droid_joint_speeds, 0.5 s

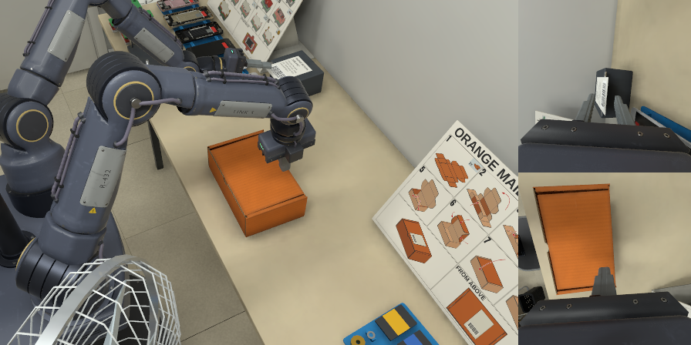R joints -43 47 -49 80 24 62 -95, 556 -101 135, 10 14 -99, 99 -3 10, 0. L joints 25 49 12 95 -35 -37 -95, 693 264 83, 95 -21 -24, -24 -1 -97, 36. Torso joints 451. Base. Camera 149 -735 977, 31 57 -76, 90 -44 3

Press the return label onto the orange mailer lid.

[0.00, 0.00, 0.00, 0.00, 0.00, 0.00, 0.00, 1.00, -0.02, 0.04, 0.02, -0.11, -0.05, 0.08, 0.06, 0.87, 0.000, 0.000, 0.000, 0.000]
